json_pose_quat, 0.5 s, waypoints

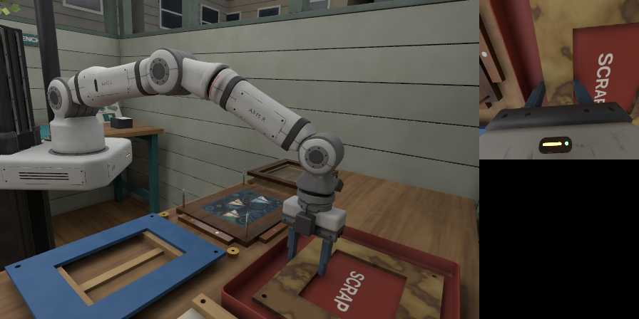R 668 -426 18, 0 0 -100, 72 -70 0, 55. Base. Camera 466 -892 351, 11 96 -26, 99 -10 5
{"arm": {"position": [0.668, -0.426, 0.018], "rotation": [0.002, 0.921, 0.390, -0.001], "gripper": 0.055}, "base": [0.000, 0.000, 0.000]}

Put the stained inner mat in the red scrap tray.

{"arm": {"rotation": [-0.001, 0.923, 0.384, 0.001], "gripper": 0.065}, "base": [0.000, 0.000, 0.001]}
